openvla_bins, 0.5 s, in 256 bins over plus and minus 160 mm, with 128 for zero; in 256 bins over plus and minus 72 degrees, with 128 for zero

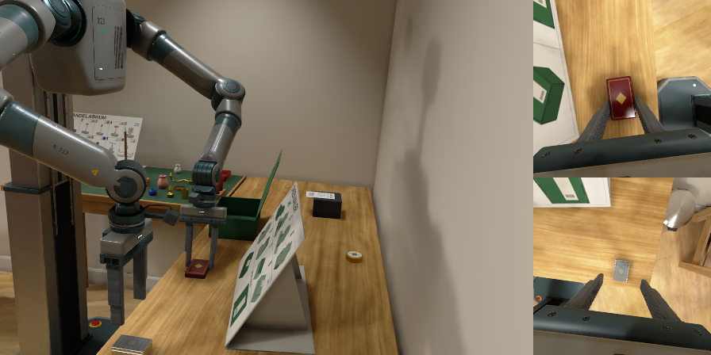R -275 256 910, -6 96 26, -17 25 -95, 86. L -193 249 1317, -7 100 2, -100 -7 6, 57. Base. Camera 610, 6 -96 -26

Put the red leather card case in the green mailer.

128 128 128 128 128 128 171 131 76 114 128 128 128 94 128 128 128
